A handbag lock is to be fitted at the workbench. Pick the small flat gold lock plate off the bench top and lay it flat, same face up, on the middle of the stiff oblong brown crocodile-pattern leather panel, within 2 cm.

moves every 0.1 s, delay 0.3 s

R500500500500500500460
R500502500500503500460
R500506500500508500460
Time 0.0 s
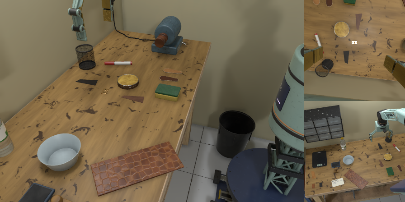C538 R450584459500600500469500405176e548435450

R500512500500512500460
R500517500500515500460
R500522500500517500460
R500526500500517500460
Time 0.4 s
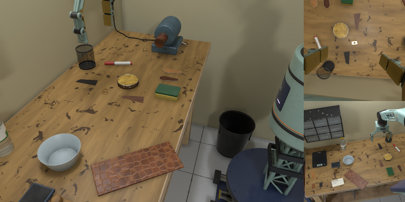C538 R450587459500600500459500409140e547436450

R500528500500517501460
R500527500500517501460
R500527500500517500461
R500527500500517500500
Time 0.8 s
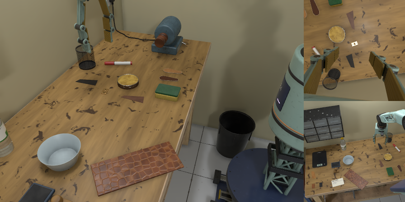C538 R450598459500600500436500423082e542441450

R500528500500517501500
R500527500500517501500
R500527500500517501500
R500528500500517501500
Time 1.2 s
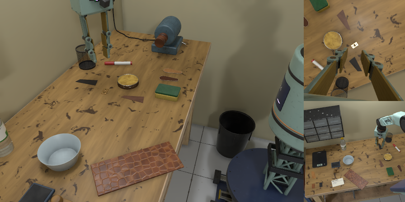C538 R450610459501600500418500443043e537447451

R500528500500517500500
R500527500501517500500
R500528500501517501500
R500527499500517501500
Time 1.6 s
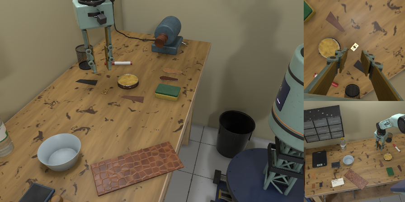C538 R450622459501600500406500466043e531453451

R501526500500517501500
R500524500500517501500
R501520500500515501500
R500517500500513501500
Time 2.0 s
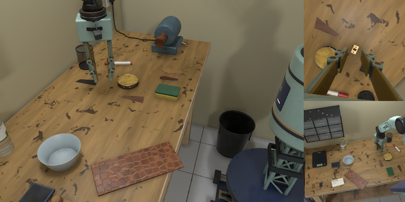C538 R450634459501600500400501492043e526460452

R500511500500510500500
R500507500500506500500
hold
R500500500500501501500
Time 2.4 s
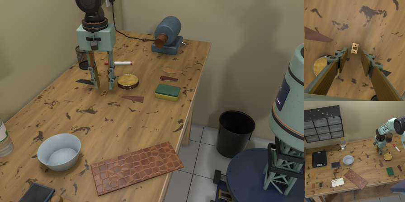C538 R450642459500600500401500513043e523465452

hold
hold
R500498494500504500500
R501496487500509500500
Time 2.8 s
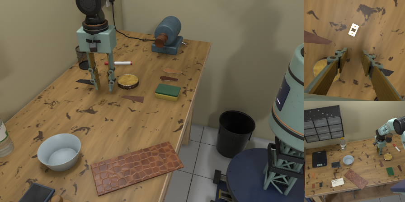C538 R450642459500600500401500515043e522465452

R501496477500512500500
R501498470500514500500
R501501470500514499500
R501502477500512499500
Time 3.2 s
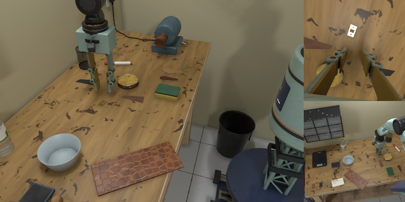C538 R450641453500600500404500527043e523464449

R500503485500508500500
R500503492499504500500
R500503497499501500500
hold
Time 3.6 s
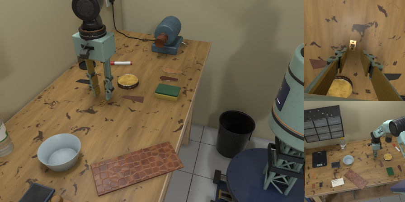C538 R451642443500600501410500543043e523464441

hold
R500499500
R500500499
R500500494
R501502490500499500500
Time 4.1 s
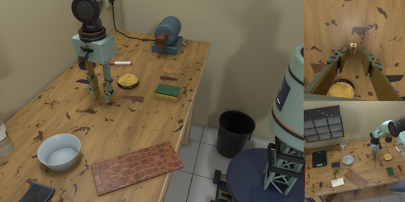C538 R451643442500600500410500544043e522464441

R501506490
R501509493500498500500
R500509496
R500506499
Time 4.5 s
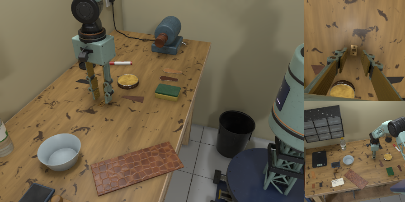C538 R451643439500600500410500544043e522465439

R500503500
hold
hold
R500503500500500500490
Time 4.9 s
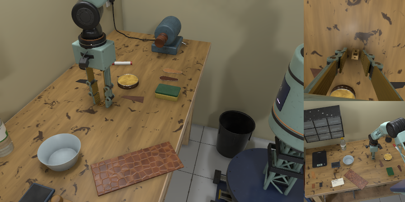C538 R451646438500600500409500542043e521466438

R500503500500500500490
R500503500500500500490
hold
R500502500500500500490
R500502500500500500490
R500502500500500500490
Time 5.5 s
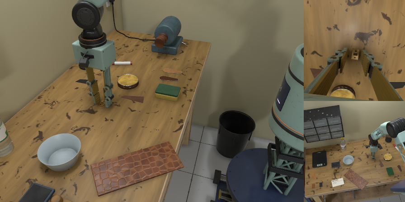C538 R451646438500600500409500542034e521466438

R500502500500500500476
hold
hold
hold
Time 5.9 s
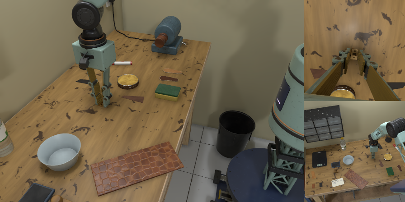C538 R451646438500600500409500542022e521466438

hold
R500496499
R502490497
R506482490
R510478480
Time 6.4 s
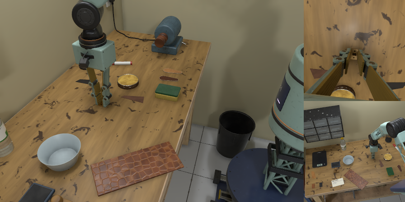C538 R451646437500600500409500542021e521466438

R516478467
R520480458
R524485452
R525488451
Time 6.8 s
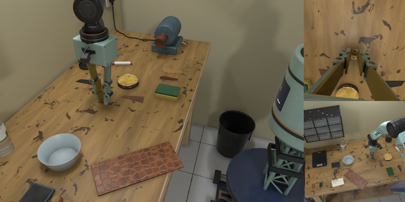C538 R455637429499600500409499542021e527458433

R524493451
R524495450
R524499450
R525501450
